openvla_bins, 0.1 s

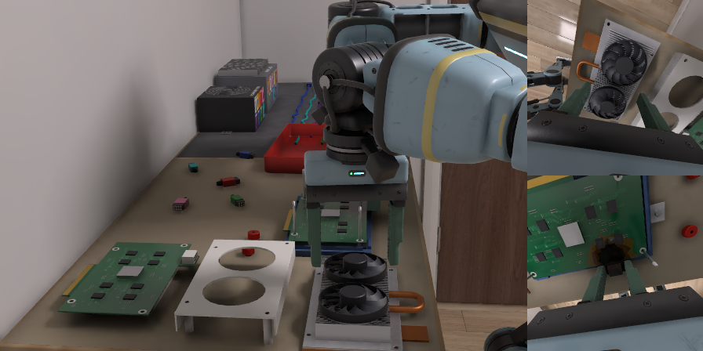R 175 36 1090, 4 95 31, 15 -31 94, 32. L 106 91 803, 4 95 31, -100 3 3, 79. Base. Camera 409, -4 -95 -31

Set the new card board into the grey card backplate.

128 128 128 128 128 128 22 122 120 128 127 114 123 92 128 128 128
